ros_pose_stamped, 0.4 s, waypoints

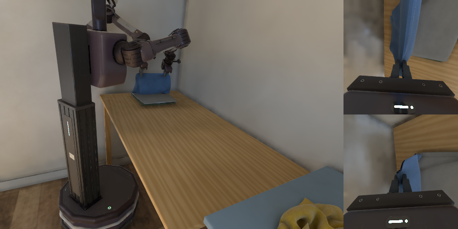R 665 -2 201, 39 44 -81, -38 -72 -58, 9. L 483 98 203, 15 28 -95, -44 -84 -32, 7. Base. Camera -645 -930 528, 78 49 -39, 56 -82 9
right_pose: {position: {x: 0.6646, y: -0.0020, z: 0.2015}, orientation: {x: -0.917, y: 0.250, z: -0.137, w: 0.279}}
right_gripper: {position: 0.0095}
left_pose: {position: {x: 0.4827, y: 0.0975, z: 0.2032}, orientation: {x: -0.958, y: 0.236, z: -0.038, w: 0.158}}
left_gripper: {position: 0.0068}
base: {forward: 0.0000, left: 0.0000, turn_left: 0.000}

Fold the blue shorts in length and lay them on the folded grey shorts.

right_pose: {position: {x: 0.6539, y: -0.0232, z: 0.1798}, orientation: {x: -0.917, y: 0.250, z: -0.138, w: 0.278}}
right_gripper: {position: 0.0056}
left_pose: {position: {x: 0.4716, y: 0.0763, z: 0.1819}, orientation: {x: -0.958, y: 0.236, z: -0.038, w: 0.158}}
left_gripper: {position: 0.0056}
base: {forward: 0.0000, left: -0.0001, turn_left: 0.000}
